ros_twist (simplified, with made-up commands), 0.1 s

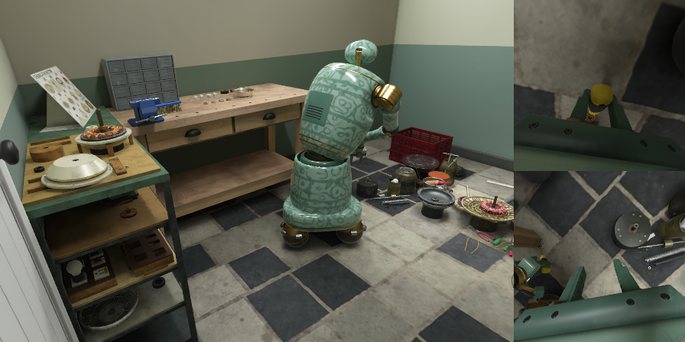R 484 158 321, 16 26 -95, 85 -53 0, 51. L 275 309 106, 0 4 -100, -100 -2 0, 32. Base. Camera -1197 -1228 1237, 48 77 -42, 84 -54 -5

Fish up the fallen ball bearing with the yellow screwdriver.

right_twist: {linear: {x: 0.000, y: 0.000, z: 0.000}, angular: {x: 0.00, y: 0.00, z: 0.00}}
right_gripper: {position: 0.051}
left_twist: {linear: {x: 0.000, y: -0.026, z: -0.036}, angular: {x: 0.30, y: 0.00, z: 0.00}}
left_gripper: {position: 0.023}
cmd_vel: {linear: {x: 0.000, y: 0.000}, angular: {z: 0.00}}
